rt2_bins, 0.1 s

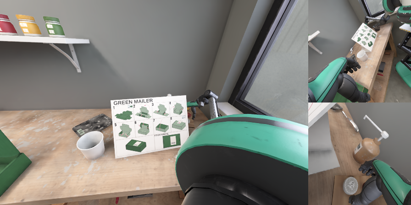R 303 -704 67, 0 0 -100, 100 5 0, 76, tips 15 1 125, 21 92 125, 4 93 125, -12 92 122, -27 92 108. L 478 298 332, -7 -14 -99, -10 99 -14, 76, tips 15 -1 125, 21 -92 126, 4 -92 125, -13 -93 122, -28 -94 108. Base. Head -48 28. Camera 84 -68 525, 57 -65 -50, -74 -67 4

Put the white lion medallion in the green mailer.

0 128 128 118 128 128 128 78 128 128 128 128 128 128 128 128 128 128 128 128 128 128 128 128 128 128 128 128 128 53 128 128 128 128 128 128 128 128 128 128 128 128 128 128 128 128 128 128 128 128
